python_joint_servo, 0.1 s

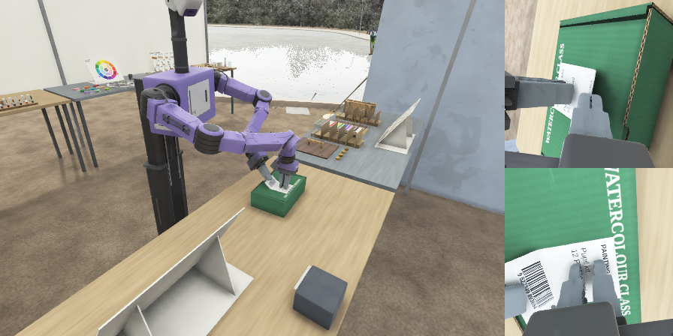R joints 76 23 89 71 -71 -95 -1, 573 -100 867, 0 0 -100, 98 -18 0, 13. L joints 72 20 72 105 -154 -64 28, 497 -85 879, 68 -43 -59, -60 12 -79, 0. Torso joints 794. Base. Camera 750 -1119 1514, -27 83 -48, 95 32 3
right.servo_j([1.322, 0.400, 1.551, 1.248, -1.247, -1.662, -0.018])
right.gripper.move(0.013)
left.servo_j([1.259, 0.352, 1.257, 1.833, -2.690, -1.122, 0.481])
left.gripper.move(0.000)
torso.move(0.794)
base.move(0.000, 0.000, 0.000)

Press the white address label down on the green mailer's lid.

right.servo_j([1.314, 0.393, 1.549, 1.231, -1.249, -1.657, -0.029])
left.servo_j([1.259, 0.352, 1.257, 1.833, -2.689, -1.122, 0.480])
left.gripper.move(0.014)
